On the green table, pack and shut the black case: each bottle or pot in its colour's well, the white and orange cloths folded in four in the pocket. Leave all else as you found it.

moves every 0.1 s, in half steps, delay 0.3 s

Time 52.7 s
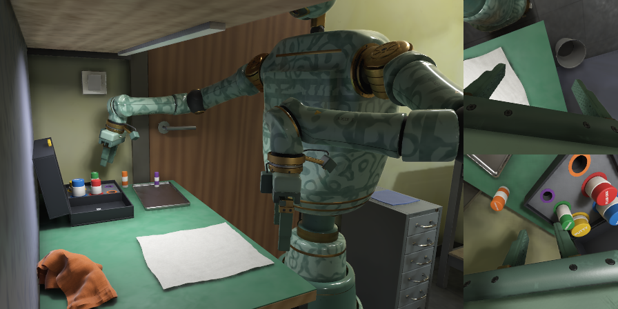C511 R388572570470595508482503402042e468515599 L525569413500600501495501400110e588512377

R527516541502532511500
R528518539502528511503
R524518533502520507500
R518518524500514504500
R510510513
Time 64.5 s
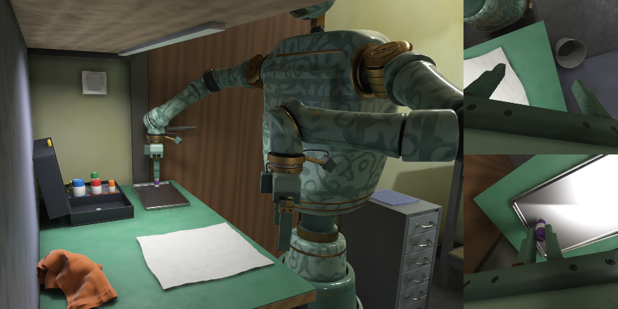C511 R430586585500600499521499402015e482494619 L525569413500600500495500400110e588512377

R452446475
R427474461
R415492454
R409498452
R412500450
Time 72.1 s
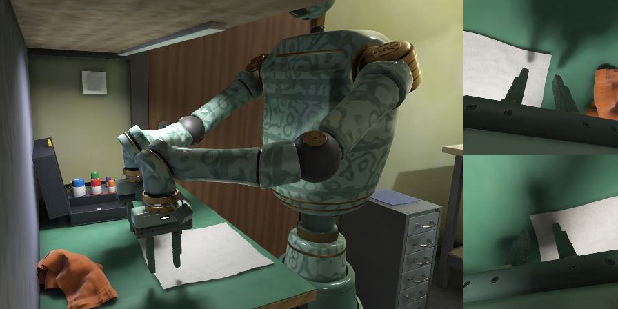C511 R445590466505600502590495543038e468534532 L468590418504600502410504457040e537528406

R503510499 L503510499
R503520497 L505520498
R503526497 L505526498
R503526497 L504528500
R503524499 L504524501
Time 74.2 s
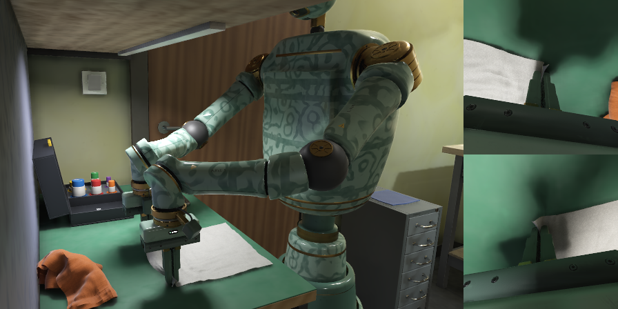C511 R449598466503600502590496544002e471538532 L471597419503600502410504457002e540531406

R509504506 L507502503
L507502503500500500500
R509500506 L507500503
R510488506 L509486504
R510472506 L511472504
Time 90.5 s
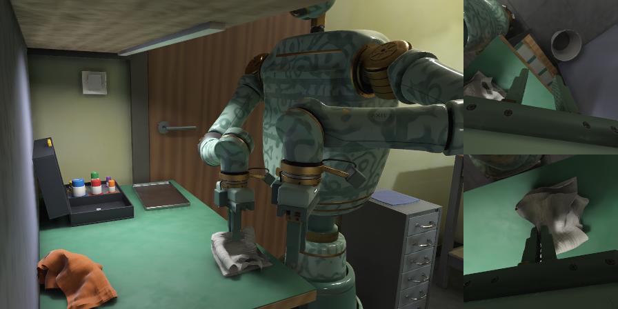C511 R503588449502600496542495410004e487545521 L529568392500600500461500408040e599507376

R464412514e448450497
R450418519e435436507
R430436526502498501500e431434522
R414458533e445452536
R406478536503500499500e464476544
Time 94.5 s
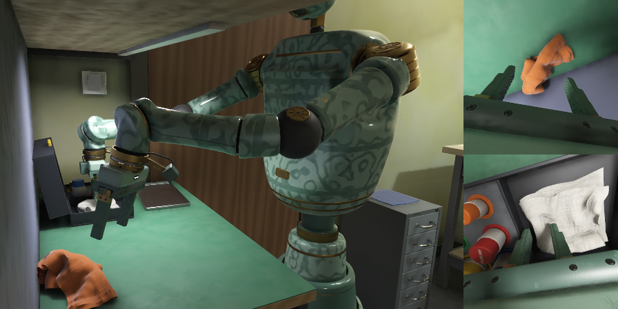C511 R395589525500600500545500411031e459526557 L442569414474596494479489403081e528518408

R502484501
R500494500
hold
hold
L498500489501496503497
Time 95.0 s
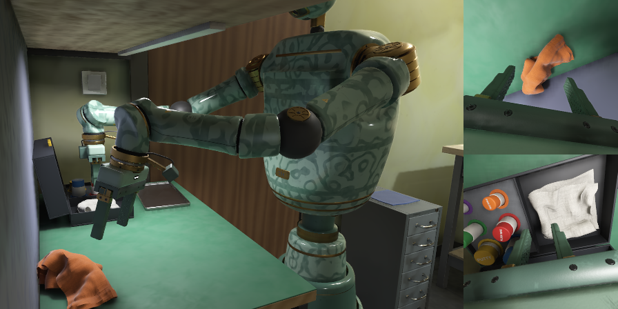C511 R394578526500600500545500411034e458524561 L442569414474596494479489403081e528518408

L494504476503492508500
L493514467506486513493
L492524465508480518479
L492534467508476523500
L494540472508476523487
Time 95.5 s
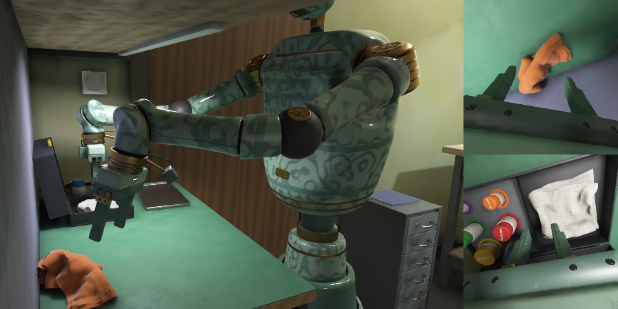C511 R394578526500600500545500411034e457524560 L441569411472596494483489402078e529518408

L494544472508476523500
L492544471508476523493
L492536467508476523500
L493526463507478520500
L495514468505484515500
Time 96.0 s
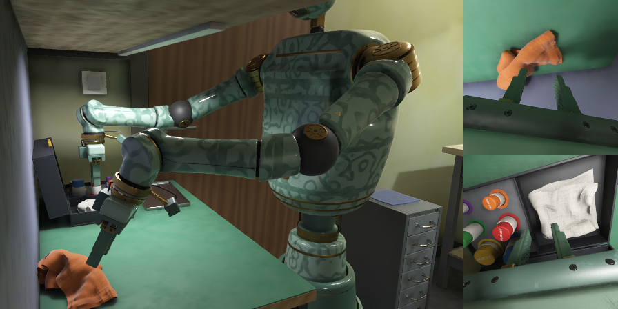C511 R394578526500600500545500411034e457524560 L439579402456589494505496400044e536525405

L497504475503490510500
L499500487502494505500
L500500496
hold
hold
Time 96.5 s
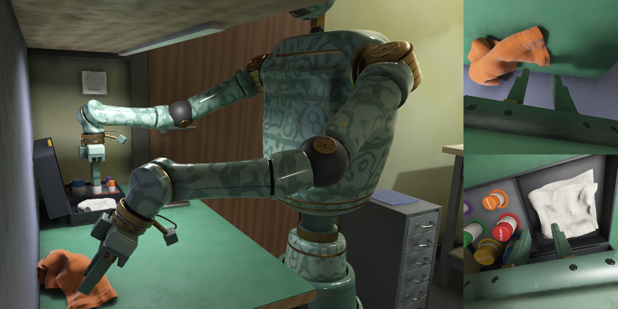C511 R394578526500600500545500411034e457524560 L437585394444582490522504403037e540529405

hold
hold
hold
L501496503
hold
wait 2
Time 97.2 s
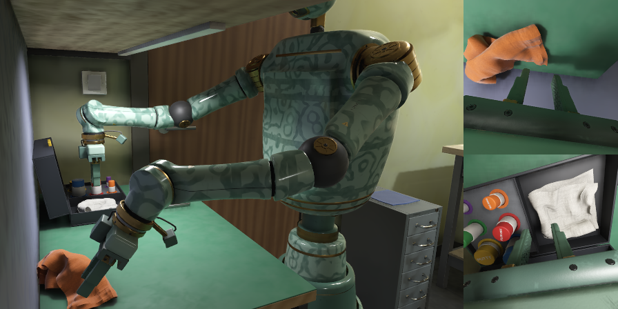C511 R394578526500600501545500411034e457524560 L437585393443582490523505403037e540530405

L493514497
L483530495
L478538496
L482542497
L490536498
L498526499
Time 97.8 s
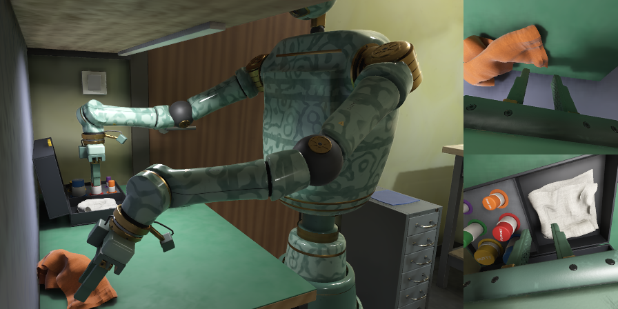C511 R394578526500600501545500411034e457524560 L435589393443582490523505403037e537529407

L500512500
hold
hold
L500506504501500498488
L499506508500500500477
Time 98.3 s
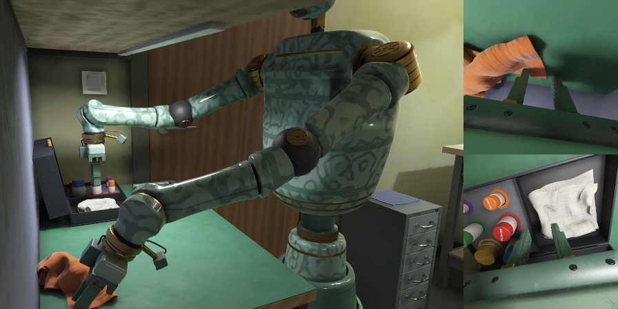C511 R394578526500600500545500411034e457524560 L432596392443581490523505403037e530527415

L497506514
L499506513500500500493
L498506516
L499506513
L499506514
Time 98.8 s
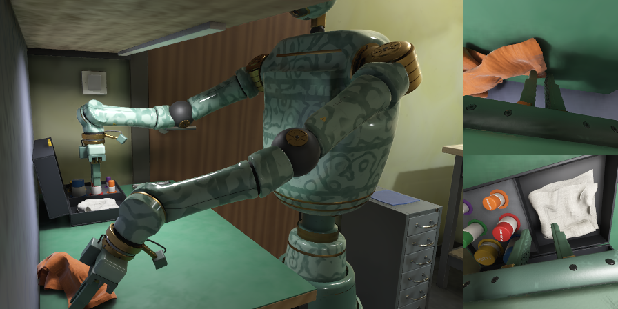C511 R394578526500600500545500411034e457524560 L432596393443581489524504403013e530528415

L499506513503502499495
L501506513
L502506511
L500504511501500498500
L500502511
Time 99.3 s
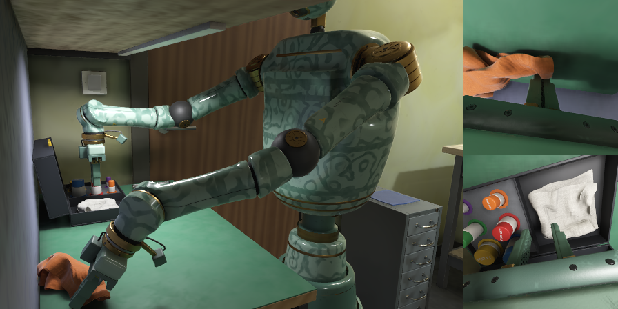C511 R394578526500600500545500411034e457524560 L431596395443581490524504403002e530528416

L501494509
L502482505
L502466501
L503458499
L500464500
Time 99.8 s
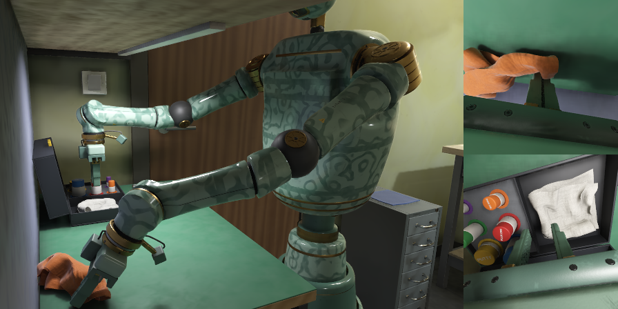C511 R394578526500600500545500411034e457524560 L431596397443582490523504403002e530528416

L500474500
hold
L502496501
L502498501
hold
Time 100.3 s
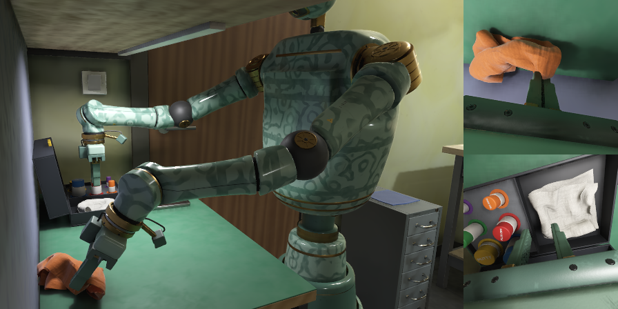C511 R394578526500600500545500411034e457524560 L431587397443582490523504403002e533528411

R504498500 L501498503
R514494497496494500500 L508488512500504500500
R526490493492488503503 L521474523501508498500e526502472
R542486491488480504500 L537456538502514494500
R555482487484472502504 L546440552503520493500
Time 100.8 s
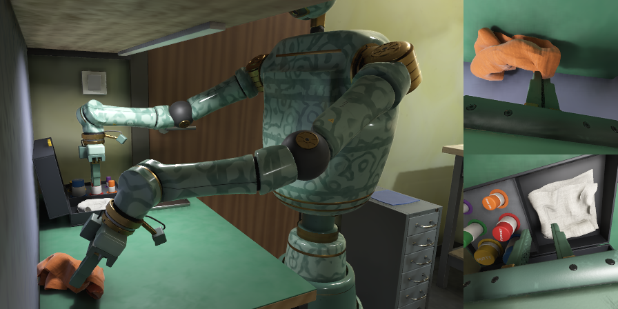C511 R394578526500600501545500411034e457524560 L431586397443582490523505403002e533528411

R559478487481468503500 L551434561503524493500
R559480487481468503506 L554432564501524492500
R557480486481468503500 L557432568502526490500
R555480485480466503508 L557436568504526491500
R553482486479466505500 L560442571504526491500
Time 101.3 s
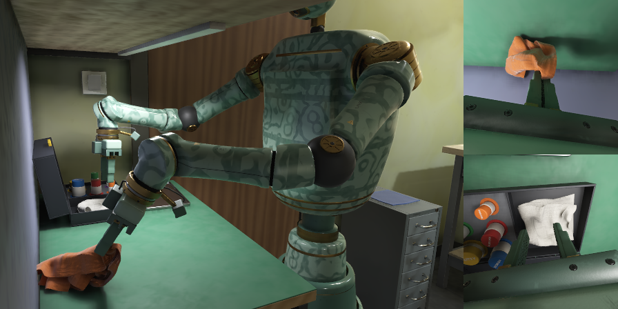C511 R406574523498599488563492423041e463529574 L441574408446584499510505401002e543529401

R551482486479466505509e526514532 L563446576504526491500
R550482487481466503500e525514525 L562450578504524491500
R549482489481468503508 L563454581504524491500
R548482487481468503500 L564458583502526490500
R548482487481466503509 L564462583501526492500
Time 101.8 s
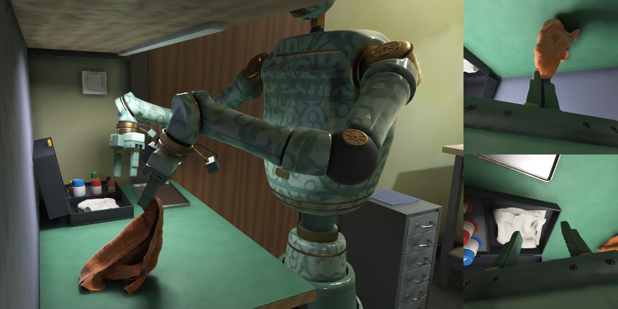C511 R420569519500595470584484449064e470533585 L457558427454588512487507401002e548525394

R549482489480466503500 L564464583503524493500
R549482489479468505509 L566464584504524491500
R549482489481468505500 L568462585504526491500
R549482489481466503507e519514507 L567462582502526490500
R552482488481466503500 L564464579502524490500
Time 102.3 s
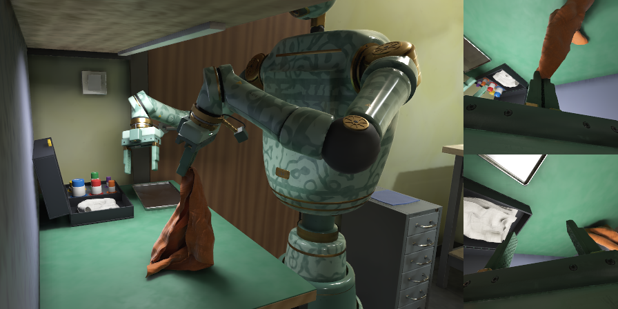C511 R434564515509589454596481481081e476535592 L474547449464591522467510406002e547519392

R552484488481468503507 L557468574503522493500
R554484489481468503500 L545474556502516494500
R557484490481468505504 L528484537502512494500
R560488489481466505500 L514492518
R561488487481466503500e521520495 L506496507
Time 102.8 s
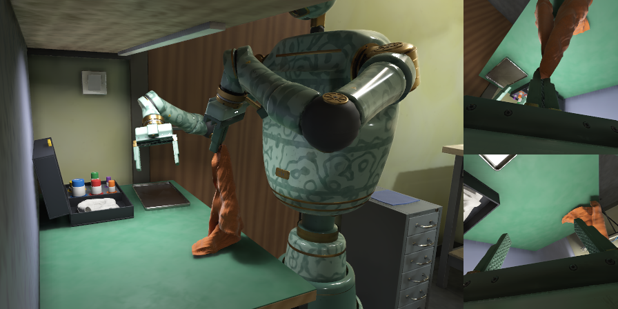C511 R448560512521580444598485515104e482538595 L492537470476592530448514416002e538510394

R561490487481470503500
R562494490483470504500
R548496493489478502500
R532498495491486501500
R518498498496492500500
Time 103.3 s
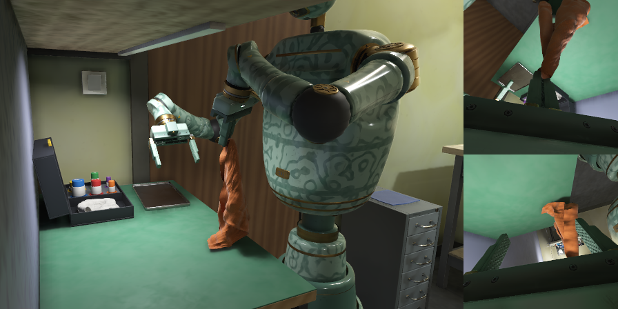C511 R464556509536571439589495546108e487542595 L496535475480593532444516419002e536508395

hold
hold
R500500500
hold
hold
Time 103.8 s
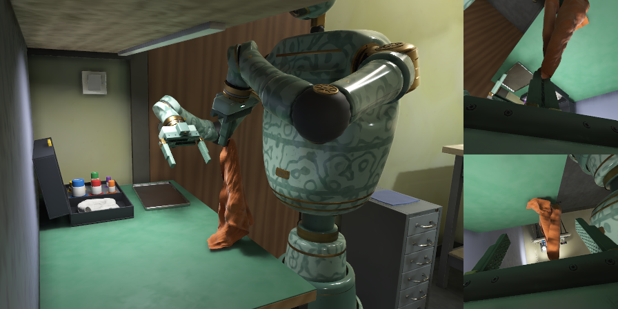C511 R472556508542567439582500557108e490544595 L496535475480593532444516419002e536508395

hold
hold
hold
hold
hold
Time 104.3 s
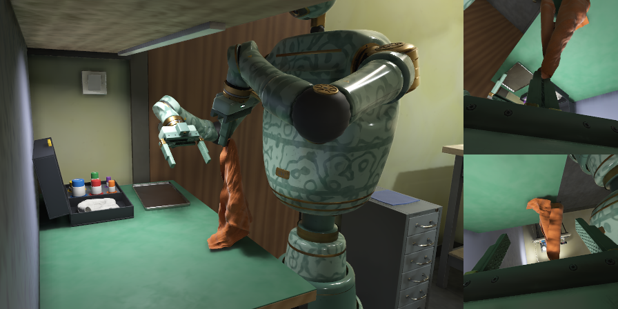C511 R472556508542567439582500557108e490544595 L496535475480593532444516419002e536508395

hold
hold
hold
hold
hold
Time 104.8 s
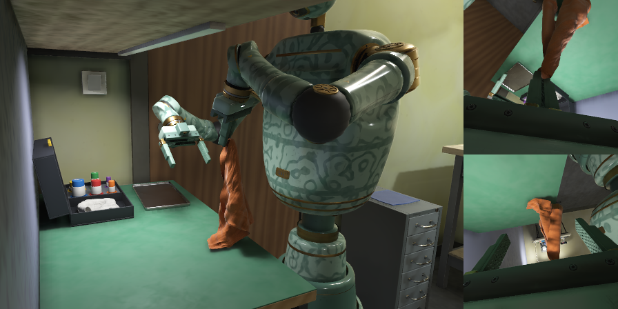C511 R472556508542567439582500557108e490544595 L496535475480593532444516419002e536508395

hold
hold
hold
hold
hold
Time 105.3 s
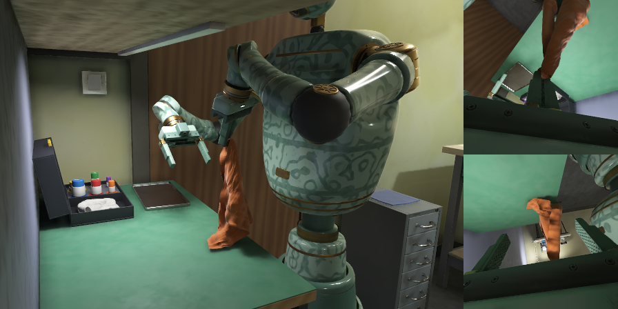C511 R472556508542567439582500557108e490544595 L496535475480593532444516419002e536508395

hold
hold
hold
hold
hold
